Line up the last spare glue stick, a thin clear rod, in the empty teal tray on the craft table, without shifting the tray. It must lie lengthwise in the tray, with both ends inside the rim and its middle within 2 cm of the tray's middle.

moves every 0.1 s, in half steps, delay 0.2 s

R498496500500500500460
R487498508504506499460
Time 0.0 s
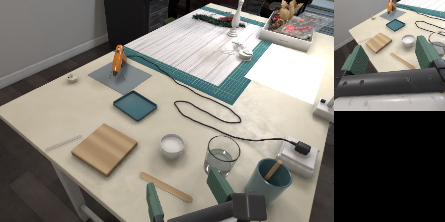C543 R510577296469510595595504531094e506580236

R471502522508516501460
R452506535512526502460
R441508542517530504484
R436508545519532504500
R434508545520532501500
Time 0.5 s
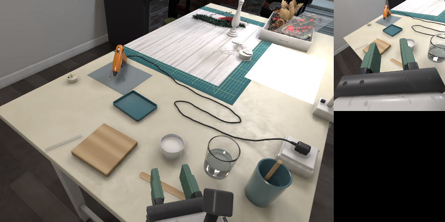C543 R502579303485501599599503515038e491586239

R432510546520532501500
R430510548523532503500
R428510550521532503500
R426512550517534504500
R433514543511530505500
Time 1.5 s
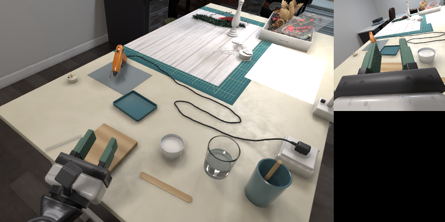C543 R472585324533478592594510468038e445601257

R437522543482526517500
R439526541476522519500
R442526536473518522500
R446524534473514522500
R448522531471512522500
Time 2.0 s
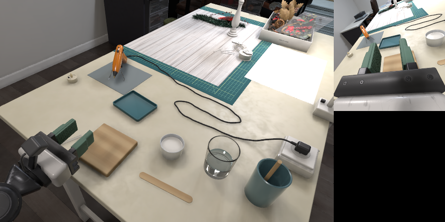C543 R457592335555500584582518446038e422598271

R454524531471510522500
R457524528470510520500
R459524526470510520500
R459524524471510522500
R463526521471510522500
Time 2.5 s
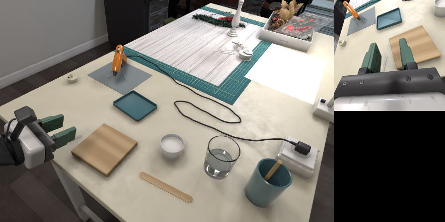C543 R445599343559532574573517434038e411590283

R465528521468510520500
R466530519468510518500
R470530518468512518500
R474532516470512518500
R480532513472512518500
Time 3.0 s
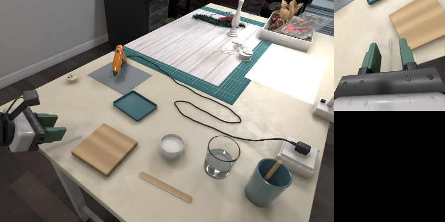C543 R437607348557559557565511424038e405585295

R487528508476510513500
R493524505481508511500
R499522504487504506500
R500516502
R500506500498500500500
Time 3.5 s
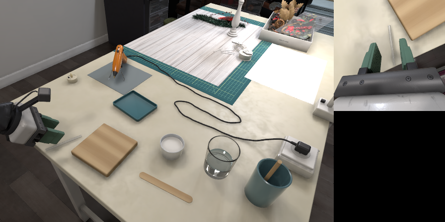C543 R433615351553577537556501417038e404585309

hold
R498496500
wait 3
R496494499
hold
hold
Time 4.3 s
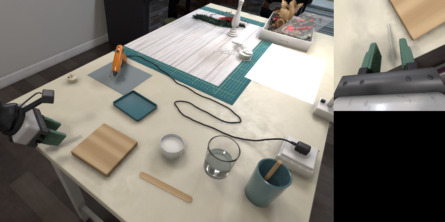C543 R433617351553577536556500417038e404585310

hold
R511512505
R521528509
R521530509
R511524505
R502514502
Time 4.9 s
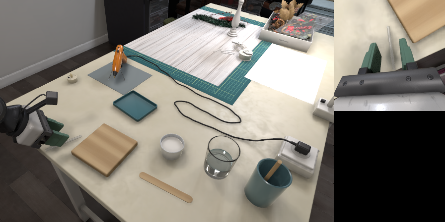C543 R436620352553577536556500417038e407589311

R500508500
hold
hold
hold
R498496500500500500468
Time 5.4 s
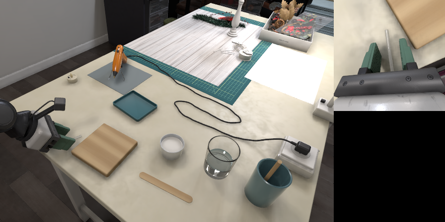C543 R437624353553577536556500417038e408592311

hold
hold
hold
hold
R498498498500500500497
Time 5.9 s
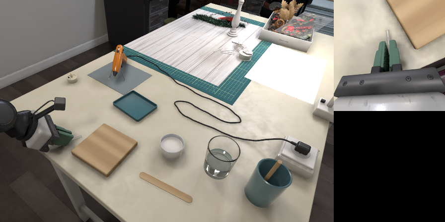C543 R437624353553577536556500417006e408592311

hold
hold
R502478502500504500505
R507458507500512500500
R521448517500524500500
R532450526500534498500
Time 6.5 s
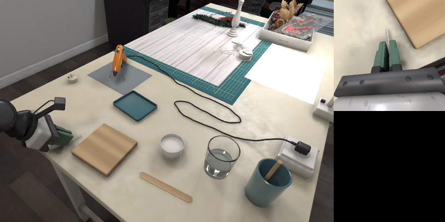C543 R438622353553577535556500417005e408591312

R541456535500538498500
R544464538500538498500
R546472540500540500500
R548476542500540500500
R548482544500540500500
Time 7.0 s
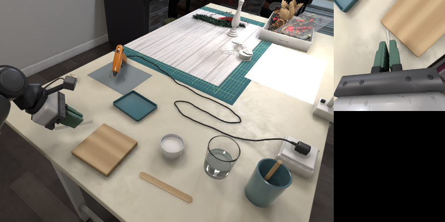C543 R447611361561577517527500404006e414579332

R548486542500538498500
R546490542500538498500
R548492544500538498500
R548496544500540500500
R548498544500540500500
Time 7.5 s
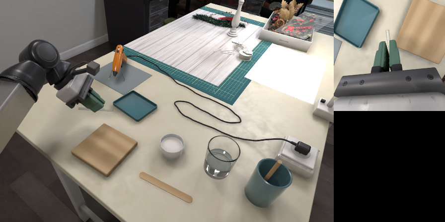C543 R461607373564577494491500400006e426576354

R546502544500538500500
R544506544500538498500
R544512542500538498500
R544516540502538500500
R535520534502534500500
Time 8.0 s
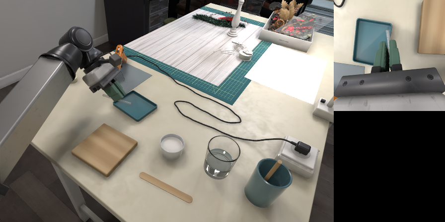C543 R473609385558577472456500410006e441578377

R526520527500528500500
R516520516500518500500
R509516509500508500500
R503506504
R500500502500500500500
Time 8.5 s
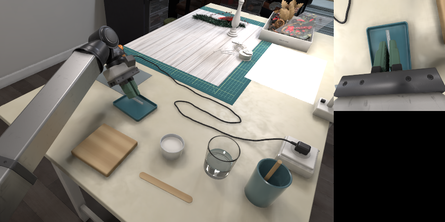C543 R481615392549577459436500423006e450583389

hold
R498496498
hold
hold
R501512496
R505526493
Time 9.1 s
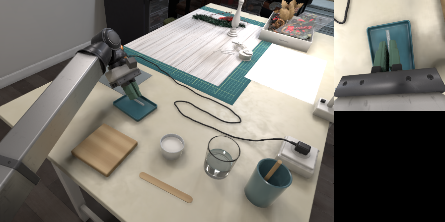C543 R482615392549577459435500424006e451583389

R505528493
R501520496
R500512498
R498504500
hold
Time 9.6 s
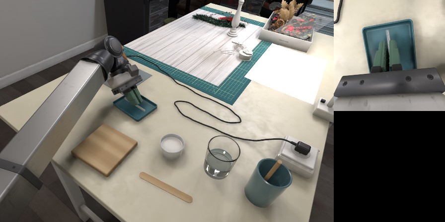C543 R483622391549577459436500424006e452588388

R498496498
hold
hold
R498496500500502500518
hold
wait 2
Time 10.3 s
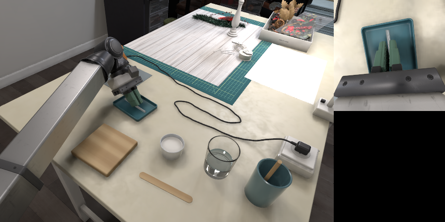C543 R483622391548577458435500424017e452589388

R498494498
R498480500500498500500
R496460501500494500500
R493434505500486500500
R489420512500480500500
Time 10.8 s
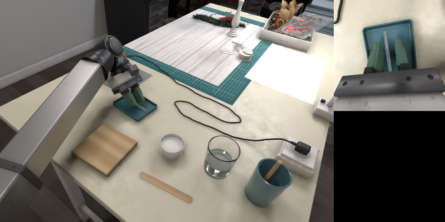C543 R483618392549577459436500423024e452586388

R484412516500478500500
R480416519500478500500
R480428519500480500500
R482444515500484500500
R487468508
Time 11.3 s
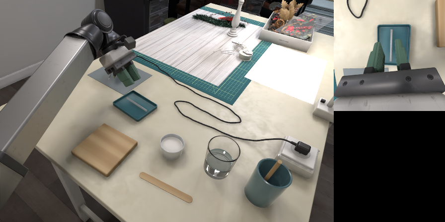C543 R479598396556577469452500412024e445567388

hold
hold
hold
hold
hold
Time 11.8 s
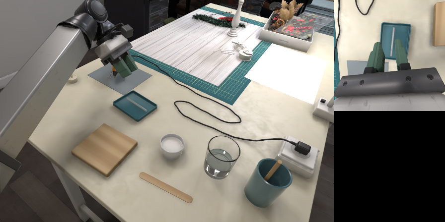C543 R478595397557577471455500411024e444564388

hold
hold
hold
hold
hold
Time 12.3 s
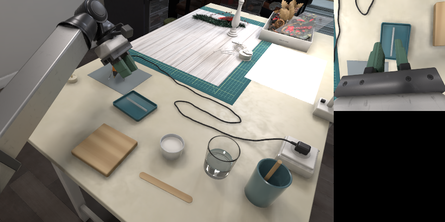C543 R478595397557577471455500411024e444564388

done
